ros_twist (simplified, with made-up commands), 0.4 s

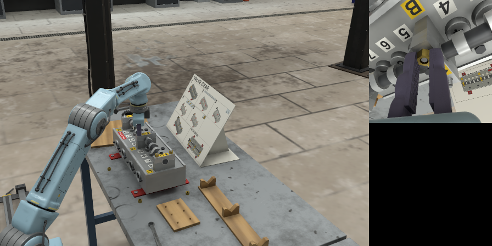R 552 384 183, 0 0 -100, 34 94 0, 12. Base. Camera 83 -1005 922, 39 81 -43, 90 -43 1

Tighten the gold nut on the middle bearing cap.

twist: {linear: {x: 0.009, y: -0.010, z: 0.000}, angular: {x: -0.02, y: -0.02, z: -1.96}}
gripper: {position: 0.000}
cmd_vel: {linear: {x: 0.000, y: 0.000}, angular: {z: 0.000}}
